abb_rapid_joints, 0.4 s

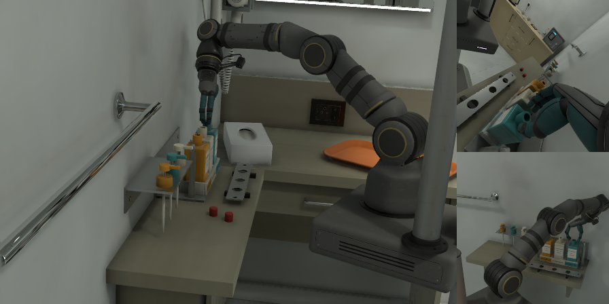R joints 5 47 5 48 30 102 -115, 528 61 149, 0 0 -100, -43 90 0, 32, tips 12 16 105, 18 61 106, 4 60 105. Torso joints 496. Base. Camera -360 1397 571, 50 -81 -30, -84 -54 5
MoveAbsJ [5.4,47.1,4.8,47.9,29.6,102.0,-114.9], vmax, fine, tool0;
g_MoveTo 31.6;
Set_thumb [12.2,16.5,104.9];
Set_index [18.0,61.2,105.6];
Set_middle [3.6,60.0,105.3];
Set_torso [495.8];
Set_base [0.0,0.0,0.0];

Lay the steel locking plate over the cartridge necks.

MoveAbsJ [5.5,45.9,4.7,48.7,29.9,101.9,-114.0], vmax, fine, tool0;
g_MoveTo 35.0;
Set_thumb [12.6,13.1,104.4];
Set_index [18.1,65.7,105.4];
Set_middle [3.6,65.2,105.2];
Set_base [0.0,-0.1,0.0];
